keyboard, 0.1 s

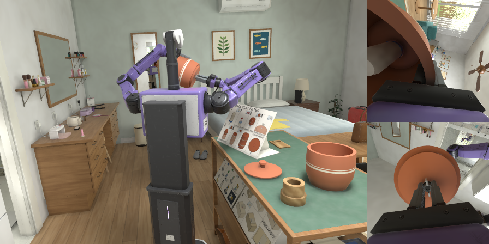R 96 132 1726, -93 -27 25, -35 40 -85, 20. L 36 5 1735, 90 34 -26, 33 -94 -10, 14. Base. Camera 601, -1 25 97, 100 6 0

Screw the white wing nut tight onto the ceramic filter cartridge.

R> k10 q3 j3 x20 L> x14
